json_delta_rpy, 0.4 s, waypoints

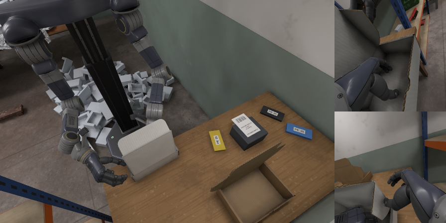R 611 -78 990, 31 78 -54, 95 -23 20, 43, tips 12 19 124, 23 76 125, 6 76 126, -10 41 66, -21 39 60. L 542 43 857, 3 2 -100, -69 73 -1, 60, tips 15 -10 124, 23 -84 125, 6 -84 125, -10 -41 60, -21 -40 54. Base. Camera 913 19 1643, -57 22 -79, 45 89 -8

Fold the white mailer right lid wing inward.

{"right": {"position": {"x": 1.7, "y": 37.1, "z": -1.2}, "rotation": {"roll": 0.1, "pitch": 0.2, "yaw": 0.1}, "grip": 0.51, "thumb": {"thumb_x": 5.5, "thumb_y": -6.3, "thumb_z": 1.1}, "index": {"index_x": 0.3, "index_y": -0.3, "index_z": 0.4}, "middle": {"middle_x": 0.0, "middle_y": -0.4, "middle_z": 0.0}, "ring": {"ring_x": 0.0, "ring_y": 0.0, "ring_z": 0.1}, "little": {"little_x": 0.0, "little_y": 0.0, "little_z": -0.6}}, "left": {"position": {"x": -3.2, "y": 2.4, "z": -15.9}, "rotation": {"roll": 0.2, "pitch": 0.5, "yaw": -0.1}, "grip": 0.65, "thumb": {"thumb_x": 1.1, "thumb_y": 0.9, "thumb_z": -0.2}, "index": {"index_x": 0.2, "index_y": -1.6, "index_z": 0.3}, "middle": {"middle_x": 0.0, "middle_y": -1.0, "middle_z": 0.1}, "ring": {"ring_x": 0.0, "ring_y": -0.3, "ring_z": 2.5}, "little": {"little_x": -0.1, "little_y": 0.3, "little_z": 2.5}}, "base": {"forward": -0.1, "left": 0.1, "turn_left": 0.0}}
